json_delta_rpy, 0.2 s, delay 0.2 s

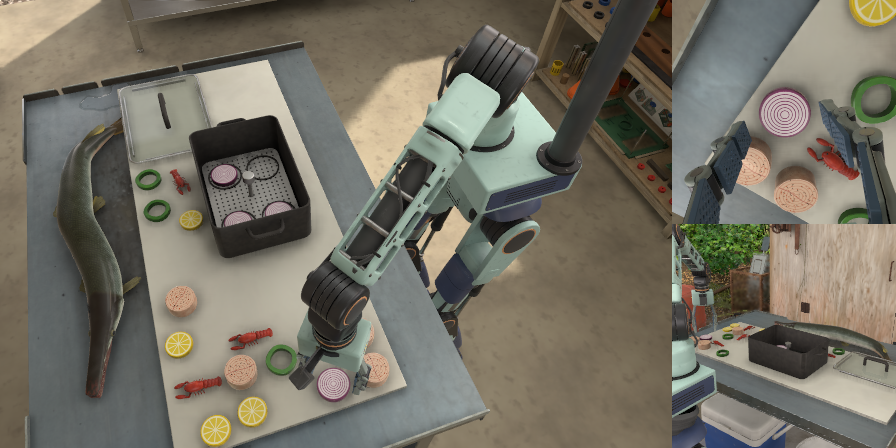R 490 382 68, 0 0 -100, 78 -62 0, 75. Base. Camera 609 697 957, -21 -56 -81, -94 33 1

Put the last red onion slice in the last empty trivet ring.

{"arm": {"position": {"x": 0.3, "y": -0.1, "z": -7.2}, "rotation": {"roll": -0.3, "pitch": -0.4, "yaw": 0.0}, "grip": 0.39}}
